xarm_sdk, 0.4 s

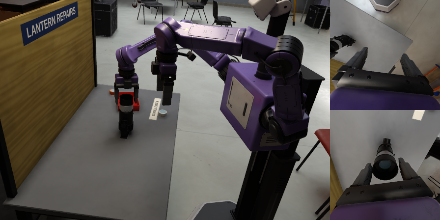R 572 -197 175, -1 0 -100, -100 -6 1, 74. L 474 99 351, 0 -1 -100, 0 100 -1, 94. Base. Camera 677 949 782, -21 -85 -49, -98 20 8
right.set_servo_cartesian([572.5, -196.6, 174.9, 179.7, -0.2, -86.7])
right.set_gripper_position(671)
left.set_servo_cartesian([473.7, 99.2, 351.3, -179.6, -0.2, -180.0])
left.set_gripper_position(850)
base.move(0.0, 0.0, 0.0)

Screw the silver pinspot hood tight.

right.set_servo_cartesian([572.0, -197.0, 174.6, 180.1, 0.1, -25.3])
left.set_servo_cartesian([473.4, 99.2, 351.3, -179.6, -0.2, -180.0])
